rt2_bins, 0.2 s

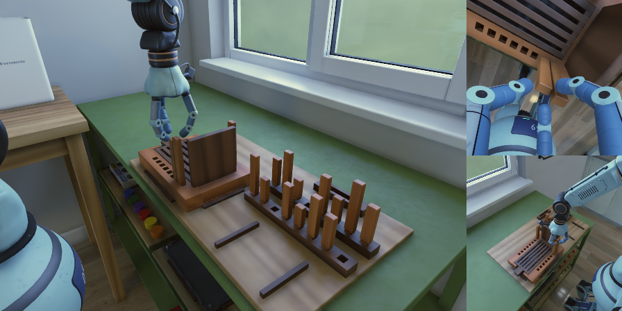R 329 97 185, -2 -1 -100, -3 -100 1, 32, tips 0 -24 146, 21 12 146, -20 12 146. Base. Camera 72 -510 466, 51 72 -47, 81 -58 -2

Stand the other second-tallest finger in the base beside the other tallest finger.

0 137 110 141 128 128 128 199 128 128 128 128 128 128 128 128 128 128 128 128
